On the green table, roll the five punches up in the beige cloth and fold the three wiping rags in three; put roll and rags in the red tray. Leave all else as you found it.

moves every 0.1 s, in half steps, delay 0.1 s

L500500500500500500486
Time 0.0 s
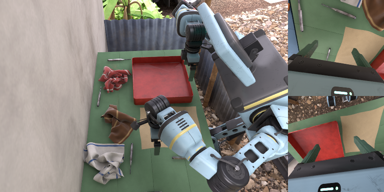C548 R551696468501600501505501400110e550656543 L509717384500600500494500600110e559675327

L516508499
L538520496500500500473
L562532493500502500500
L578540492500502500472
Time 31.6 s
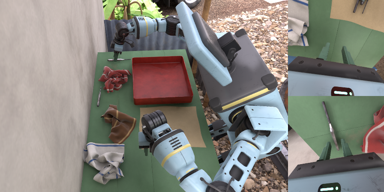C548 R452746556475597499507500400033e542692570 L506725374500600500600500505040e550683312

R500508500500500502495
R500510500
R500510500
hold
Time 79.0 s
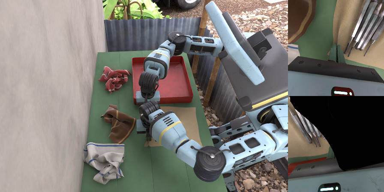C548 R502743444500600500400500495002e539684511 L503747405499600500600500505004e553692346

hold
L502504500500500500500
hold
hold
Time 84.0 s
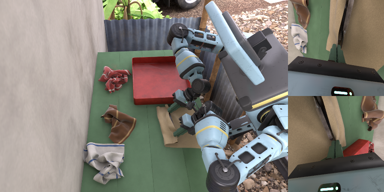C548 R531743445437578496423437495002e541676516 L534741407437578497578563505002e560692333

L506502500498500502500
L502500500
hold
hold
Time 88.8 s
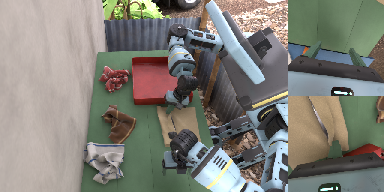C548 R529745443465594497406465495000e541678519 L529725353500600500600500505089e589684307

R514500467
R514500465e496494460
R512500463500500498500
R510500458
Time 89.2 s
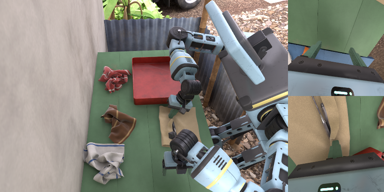C548 R532745435465594498406465495000e540678510 L529725353500600500600500505089e589685307

R510500454500500500500 L500500500
R510502452
R508502452
R508500456
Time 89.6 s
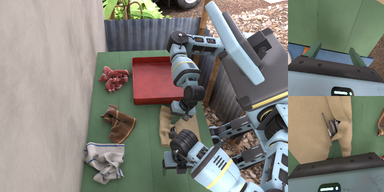C548 R534745425466594498406466495000e540679500 L529725353500600500600500505089e589685307

R508500460
R508500462
R508500464
R508500466
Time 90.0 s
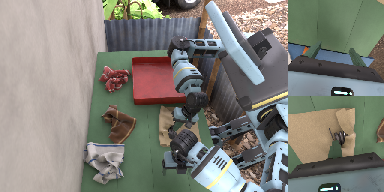C548 R536745416466594498406466495000e541679491 L529725353500600500600500505089e589685307

R508502468
R507502470
R509502470
R511504471
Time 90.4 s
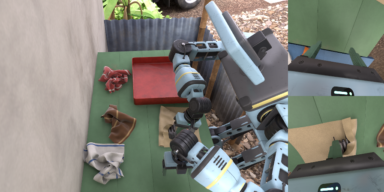C548 R537745409466594498406466495000e542680484 L529725353500600500600500505089e589685307

R511504471
R509504470
R509504474
R507502480
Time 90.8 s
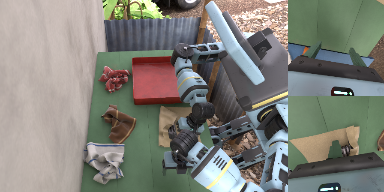C548 R540746403466594498406466495000e544681478 L529725353500600500600500505089e589685307

R504500490
Re500508496
hold
hold
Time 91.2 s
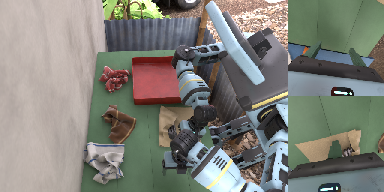C548 R541746401466594498406466495000e544682477 L529725353500600500600500505089e589684307

hold
hold
R502478504500500496500 L498500502500500500496
R504456508500500490500 L498500504500500500490
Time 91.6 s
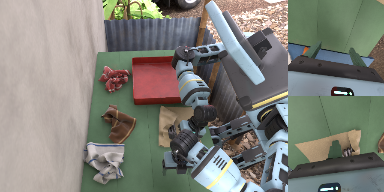C548 R541744401467594498406467495000e544682477 L529725353500600500600500505089e589684307

R503446510501500488500 L498500506
R505450514501500488500 L498500508500500500494
R503462522501500488500 L497500514
R498472532500500490510 L495502520500500500493
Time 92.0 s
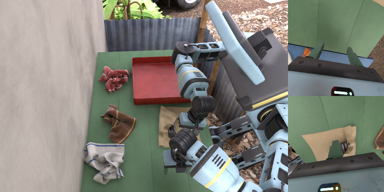C548 R541734405475597498403475495000e543678482 L528725355500600500600500505073e588684308

R496478544500500490507 L494506532
R495480556500500490509 L494508542500500500493
R493484568500500490500 L493508552
R490484574500500490503 L493510558500500500493e467496522
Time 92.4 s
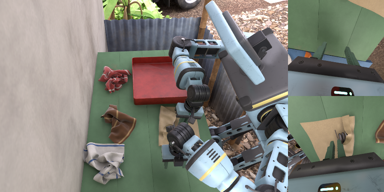C548 R540729417482598498402482495010e541677494 L527727363500600500600500505059e582685311

R488484582501500488500 L493512564e465494526
R488486585502500490505 L493512566500500500493e460496532
R488488587502500490500 L493514570e458498536
R488490587500500490505 L493514570502500500493
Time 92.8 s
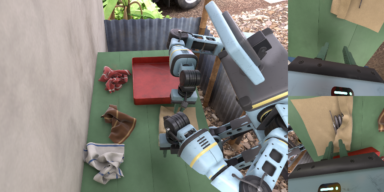C548 R537726435490599499401490494018e540678512 L525730378500600500600500505045e573684318

R488490586500500492500 L493514568
R488488582500500492504 L493512564500500500495
R488490576502500492500e517498569 L495512560
R489492570502500492503e519498561 L495510554500500500496
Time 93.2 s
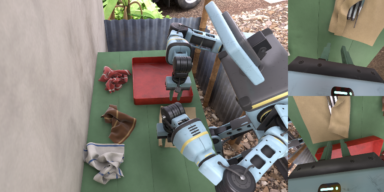C548 R535724453496600499400496494027e543679530 L524732392500600500600500505034e565684327

R491494558500500494500e517500551 L496510544
R494494544500500496500e514502539 L496508536
R497496524 L497504520
hold
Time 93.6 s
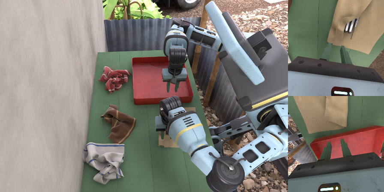C548 R533723463499600499400499494030e546679538 L523734400500600500600500505030e560685333

R500500500
hold
L500500502500500498493
L494502506500500494500
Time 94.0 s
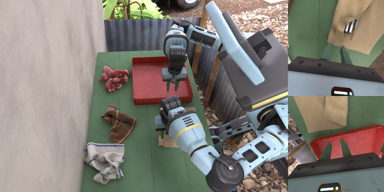C548 R533723463499600499400499494030e546679538 L523734400500600500600500505024e560685333

L486506509500500490489
L479510513501500488500
L477512515501500486495
L481512513501500488500
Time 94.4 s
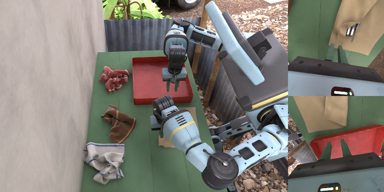C548 R533723463499600500400499494030e546679538 L519736403509600501599491505006e557686339

L487514511500500490494
L494522510
L498528508
L500528506
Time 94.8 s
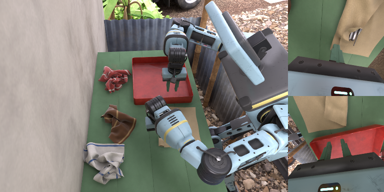C548 R533723463499600500400499494030e546679538 L517740405514599501599486505000e555689342

L502524504e500504500
L508514502
L514502501
L524500501
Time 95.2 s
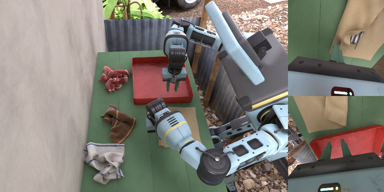C548 R533723463499600499400499494030e546679538 L518744405514599501599486505000e555690342

L530500501
L534500500
L534500500
L532502500500500500500
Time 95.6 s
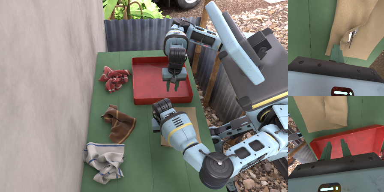C548 R533723463499600499400499494030e546679538 L526744406513599501599487505000e557690338

L530502499500500502500
L530500501500500506500
L532500502500500508500
L532500500500500510500
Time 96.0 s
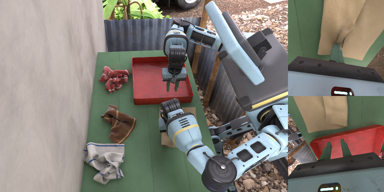C548 R533723463499600499400499494030e546679538 L532744406509600501599491505000e559690335

L530502501500500510500e511490483
L528502501500500508500
L528500499500500508500
L528500499500500506500
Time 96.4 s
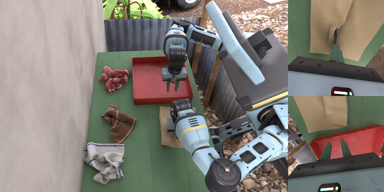C548 R533723463499600499400499494030e546679538 L539744406502600500600498505000e561689332

L528498499500500504500
L526494497
L526486497
L524482495500500500500
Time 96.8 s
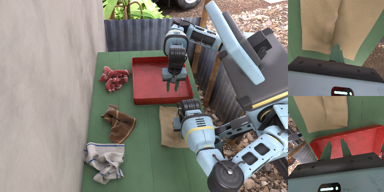C548 R533723463499600499400499494030e546679538 L545743406500600500600500505000e562688330

L518482495
L510488496
hold
hold
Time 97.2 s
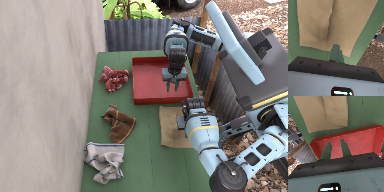C548 R533723463499600499400499494030e546679538 L547740405500600500600500505000e563687329

L500500500
L500498502500500500517
R496498506 L492494510
R491496512 L481488517500500500537
R489496517 L475484523
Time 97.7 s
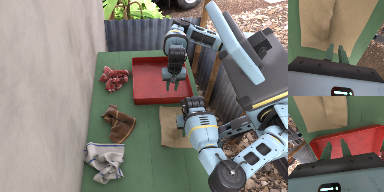C548 R532722464499600500400499494030e547679539 L545739407500600500600500505031e561686331

R491496520 L471482527500500500529
R493496522 L471484529
R493496522 L469488528500500500514
R495496522 L468494530
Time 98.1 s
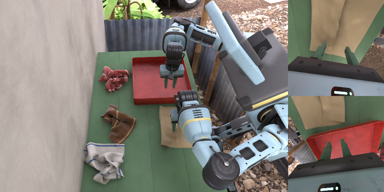C548 R530721469499600499400499494030e548679543 L539735413500600500600500505070e557685338

R497496522 L470498533500500500508e482494533
R499498524 L470502535e482492537
R501498526 L468502536500500502506
R499496524 L470504535
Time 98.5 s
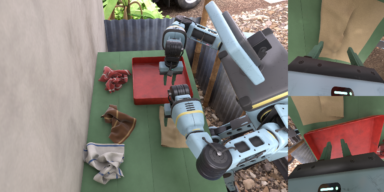C548 R530721474499600499400499494030e551680547 L532735420500600500600500505084e553684346

R499496520 L472504533
R499498516 L479504523
R500498510 L487506515
R500500504 L494510508
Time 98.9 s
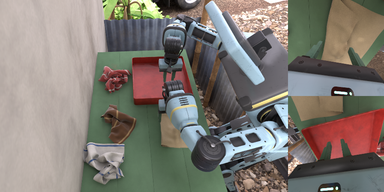C548 R530720478499600499400499494030e552680550 L527736426500600500600500505084e551684352

R500500502 L498514502502500500503
L500520500
L500524500500500500500
L500528500
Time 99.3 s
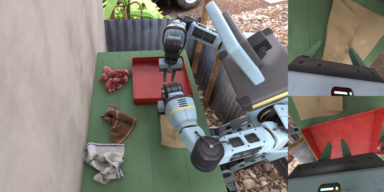C548 R530720478499600500400499494030e552680550 L527740426500600500600500505087e550687352

L500528500
L500524500
L500518500
L502510500
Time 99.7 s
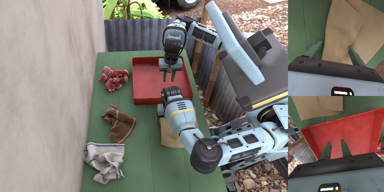C548 R530720478499600500400499494030e552680550 L527746426500600500600500505087e550690352

hold
hold
hold
L498500500500500500494
L496500500500500500490
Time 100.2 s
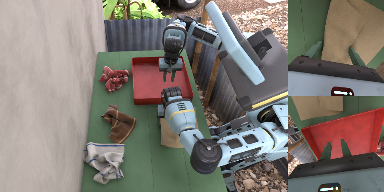C548 R530720478499600500400499494030e552680550 L527746426500600500600500505083e550690352

L494500500
L494500500500500500495
L496500500
L496500500500500500495
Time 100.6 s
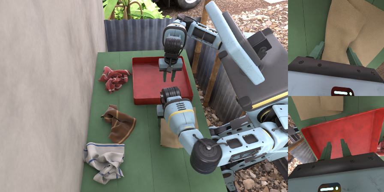C548 R530720478499600500400499494030e552680550 L526746426500600500600500505072e550690353

L494500500
L494500500500500500495
L494500500
L496500500500500500493
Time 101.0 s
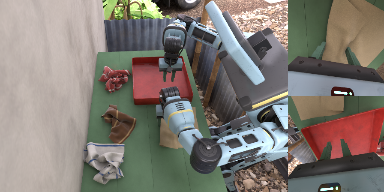C548 R530720478499600500400499494030e552680550 L525746426500600500600500505064e550690353

L496500500
L494500500500500502490
L494500500
L496500500500500500496
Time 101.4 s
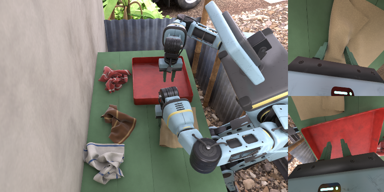C548 R530720478499600500400499494030e552680550 L524746426500600500600500505052e550690353

L496500500
L496500500500500500495
L496500500
L496500500
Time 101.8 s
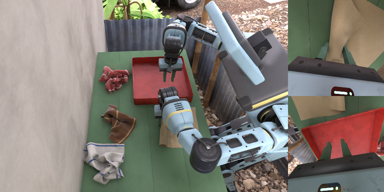C548 R530720478499600500400499494030e552680550 L523746426500600500600500505044e550690353

L496500500
hold
hold
hold
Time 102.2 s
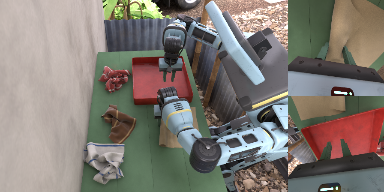C548 R530720478499600500400499494030e552680550 L523746426500600500600500505044e550690354

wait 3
L498500500500500500495
hold
L498500500
hold
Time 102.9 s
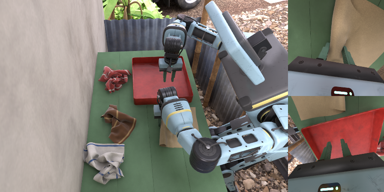C548 R530720478499600500400499494030e552680550 L522746426500600500600500505040e550690354

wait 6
L498500500500500500505
hold
L500500500
hold
hold
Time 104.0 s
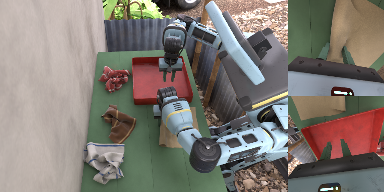C548 R530720478499600500400499494030e552680550 L522746426500600500600500505040e550690354

hold
L500500500500500500504
hold
L500500500500500500505
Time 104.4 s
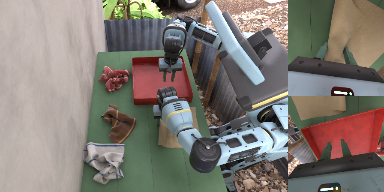C548 R530720478499600500400499494030e552680550 L522746426500600500600500505049e550690354

hold
L500500500500500500504
hold
L502500500500500500505
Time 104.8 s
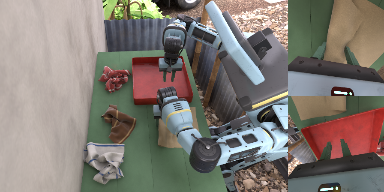C548 R530720478499600500400499494030e552680550 L522746426500600500600500505059e550690354

Le500492500
L500500500
hold
hold
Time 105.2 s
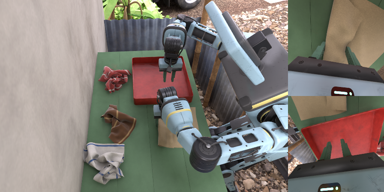C548 R530720478499600500400499494030e552680550 L522746426500600500600500505064e550689354

hold
R504500498 L500490500500500500503
R508500496 L500480498500500500506
R512500495 L500472498
R516500493 L500470498
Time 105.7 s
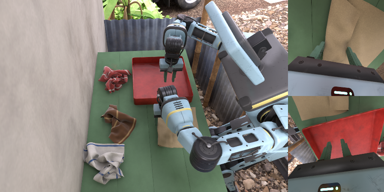C548 R531720477499600500400499494030e552680550 L522743425500600500600500505070e550688353

R518500493 L498470498
R521500489 L498476496500500500497
R527504479 L496482494504500500500
R534506468 L490486492508500500489
